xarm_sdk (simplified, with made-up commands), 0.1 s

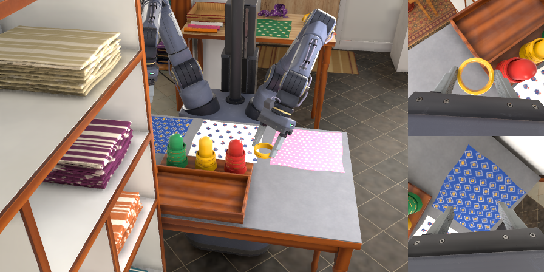R 347 -295 181, 9 -11 -99, -77 -64 0, 84. L 579 179 151, 39 -32 -87, -64 -77 0, 67. Base. Camera 1716 233 940, -82 -18 -55, -21 98 -2
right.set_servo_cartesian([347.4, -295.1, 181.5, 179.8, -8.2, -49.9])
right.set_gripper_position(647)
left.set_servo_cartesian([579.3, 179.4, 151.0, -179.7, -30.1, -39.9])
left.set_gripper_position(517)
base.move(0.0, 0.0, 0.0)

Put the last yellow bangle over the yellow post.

right.set_servo_cartesian([347.4, -295.2, 181.6, 179.9, -8.2, -49.9])
left.set_servo_cartesian([548.1, 163.8, 169.3, -179.7, -30.0, -31.4])
left.set_gripper_position(440)
